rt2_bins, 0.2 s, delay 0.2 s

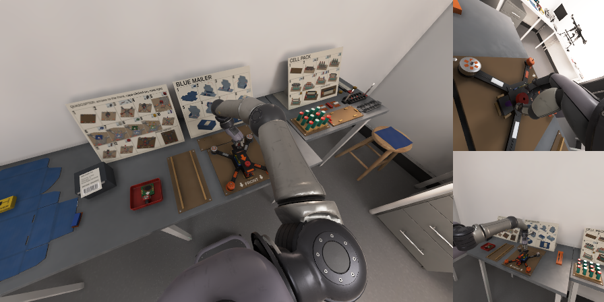R 518 -245 75, 0 0 -100, -90 -44 0, 18, tips 13 23 104, 20 55 106, 5 54 105, -8 36 47. Base. Head -22 55. Camera 119 -28 665, 53 -21 -82, -38 -93 0

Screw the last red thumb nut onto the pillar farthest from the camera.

0 128 128 128 128 128 53 245 127 122 130 129 130 129 128 130 128 128 128 128 128 128 128 128 128
